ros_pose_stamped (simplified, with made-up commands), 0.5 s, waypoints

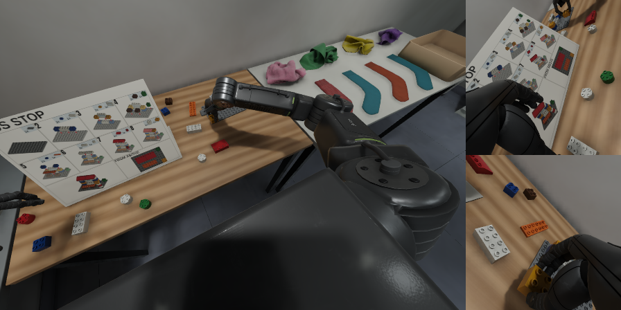R 564 -163 81, -1 0 -100, 100 8 -1, 26, tips 12 21 104, 20 59 105, 5 59 105, -8 33 50, -18 33 45. L 359 373 191, 0 -1 -100, -76 64 0, 81, tips 13 10 103, 18 -89 104, 3 -90 105, -11 -90 102, -24 -88 86. Base. Camera 112 -29 560, 45 -23 -86, -45 -90 0
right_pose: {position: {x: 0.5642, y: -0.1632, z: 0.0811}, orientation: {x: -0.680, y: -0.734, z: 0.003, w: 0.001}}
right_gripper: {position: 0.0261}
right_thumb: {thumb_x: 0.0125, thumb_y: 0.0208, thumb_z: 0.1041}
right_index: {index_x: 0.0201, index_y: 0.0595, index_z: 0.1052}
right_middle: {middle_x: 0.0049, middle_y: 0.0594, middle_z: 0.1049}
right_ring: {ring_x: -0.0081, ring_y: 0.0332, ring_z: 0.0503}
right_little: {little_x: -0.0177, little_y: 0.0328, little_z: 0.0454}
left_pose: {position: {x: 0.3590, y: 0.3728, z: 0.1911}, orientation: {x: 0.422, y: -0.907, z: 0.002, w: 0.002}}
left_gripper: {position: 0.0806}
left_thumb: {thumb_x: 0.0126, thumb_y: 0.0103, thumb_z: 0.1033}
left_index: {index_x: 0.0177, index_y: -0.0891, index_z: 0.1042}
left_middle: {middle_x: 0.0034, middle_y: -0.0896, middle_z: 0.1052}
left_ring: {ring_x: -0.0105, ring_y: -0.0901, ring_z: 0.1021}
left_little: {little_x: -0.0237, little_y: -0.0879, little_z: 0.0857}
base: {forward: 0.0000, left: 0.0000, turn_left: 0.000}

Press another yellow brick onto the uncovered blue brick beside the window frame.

right_pose: {position: {x: 0.6623, y: -0.2521, z: 0.1321}, orientation: {x: -0.683, y: -0.731, z: -0.001, w: 0.000}}
right_gripper: {position: 0.0112}
right_thumb: {thumb_x: 0.0155, thumb_y: 0.0448, thumb_z: 0.0964}
right_index: {index_x: 0.0188, index_y: 0.0470, index_z: 0.1021}
right_middle: {middle_x: 0.0044, middle_y: 0.0481, middle_z: 0.1010}
right_ring: {ring_x: -0.0081, ring_y: 0.0341, ring_z: 0.0477}
right_little: {little_x: -0.0177, little_y: 0.0338, little_z: 0.0438}
left_pose: {position: {x: 0.3592, y: 0.3725, z: 0.1913}, orientation: {x: 0.422, y: -0.907, z: 0.002, w: 0.002}}
base: {forward: 0.0000, left: 0.0001, turn_left: 0.000}
